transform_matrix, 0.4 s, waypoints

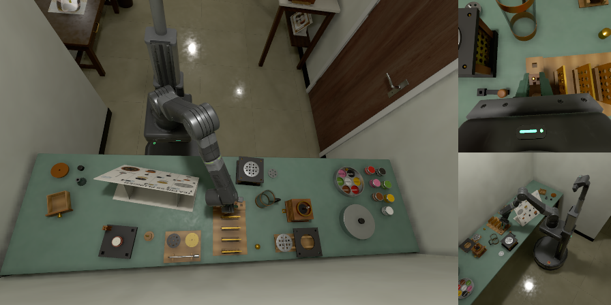R 542 363 878, 2 55 -84, 100 -3 0, 19. Base. Camera 700 159 2003, -37 15 -92, 5 99 14
matrix: 0.023 1.000 0.017 0.542 0.838 -0.029 0.545 0.363 0.545 0.002 -0.838 0.878; gripper: 0.019
base: 0.000 0.000 0.000

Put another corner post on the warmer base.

matrix: 0.230 0.962 0.149 0.572 0.808 -0.274 0.522 0.339 0.543 0.000 -0.840 1.031; gripper: 0.000
